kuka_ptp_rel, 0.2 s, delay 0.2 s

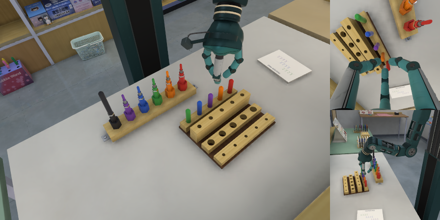R joints -2 5 107 -34 -88 -129, 438 -52 128, -1 -1 -100, -56 83 0, 22, tips 0 -19 152, 16 10 152, -17 10 153. Torso joints 817. Camera 746 -411 546, -56 31 -77, 59 80 -11

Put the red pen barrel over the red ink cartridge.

PTP_REL {A1 -2.09, A2 0.25, A3 -2.00, A4 0.30, A5 1.74, A6 -0.09}
GRIP(21.5)
